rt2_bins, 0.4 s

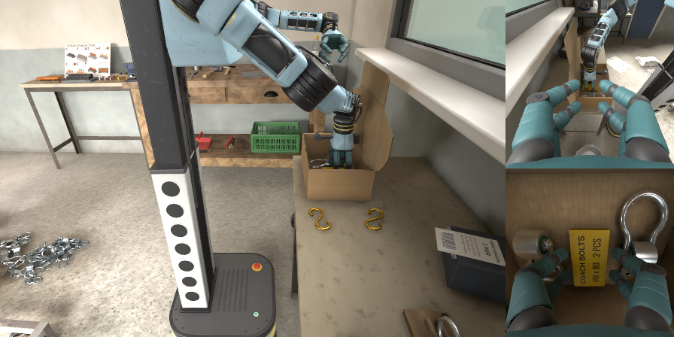R 433 16 836, 0 0 -100, 5 100 0, 59, tips 19 -38 131, 19 38 131, -19 38 131, -19 -38 131. L 448 299 1154, -5 -90 -42, -100 5 0, 25, tips 18 21 132, 19 -21 131, -19 -20 131, -19 21 131. Base. Camera 186 -855 1327, -4 87 -49, 100 3 -4

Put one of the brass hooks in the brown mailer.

0 117 122 193 127 127 121 173 128 138 128 128 118 128 128 118 128 128 138 128 128 128 128 128 128 128 198 128 128 128 128 128 128 128 128 128 128 128 128 128 128 128
